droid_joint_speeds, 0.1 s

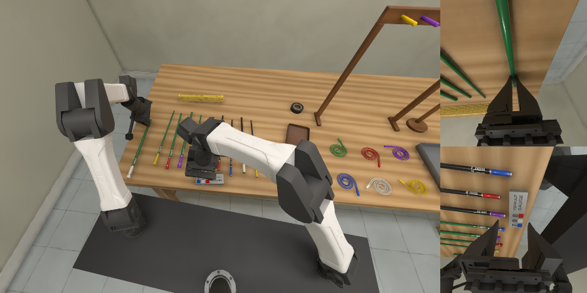R joints 61 42 68 60 83 -37, 289 94 877, -2 20 -98, -99 -14 -1, 60. L joints -21 38 92 27 84 -14, 497 455 814, 40 3 -92, -10 100 0, 8. Camera 22 13 1492, 52 10 -85, 18 -98 0

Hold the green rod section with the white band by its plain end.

[0.08, 0.22, -0.29, 0.29, 0.04, -0.06, 0.20, 0.00, 0.00, 0.00, 0.00, 0.00, 0.00, 1.00]
